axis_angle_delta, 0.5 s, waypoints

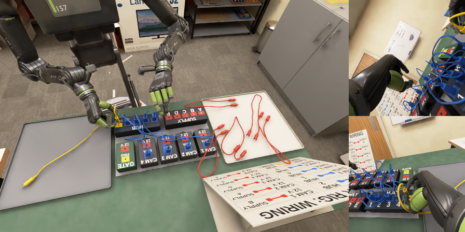R 440 -7 83, 38 64 -66, 87 -48 3, 2, tips 17 33 107, 19 55 110, 7 45 63, -10 43 56, -22 42 51. L 517 151 159, 76 -6 -65, -49 61 -63, 12, tips 15 -27 124, 15 -66 125, 6 -43 74, -10 -41 66, -21 -39 59. Base. Camera 828 14 625, -49 29 -82, 44 90 5

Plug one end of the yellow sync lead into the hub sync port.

right position: -0.1 -0.3 -1.0; rotation: 0.60 0.41 0.68 3.4; gripper: 0.0; thumb: 0.1 1.1 -0.6; index: 0.2 -1.3 -0.8; middle: 0.0 0.0 0.0; ring: 0.0 0.0 0.0; little: 0.0 0.0 0.0
left position: 0.0 0.0 0.0; rotation: 0.99 -0.16 0.02 0.1; gripper: 1.3; thumb: 0.0 0.0 0.0; index: 0.0 0.0 0.0; middle: 0.0 0.0 0.0; ring: 0.0 0.0 -0.1; little: 0.1 0.1 -0.1
base: 0.0 0.0 0.0
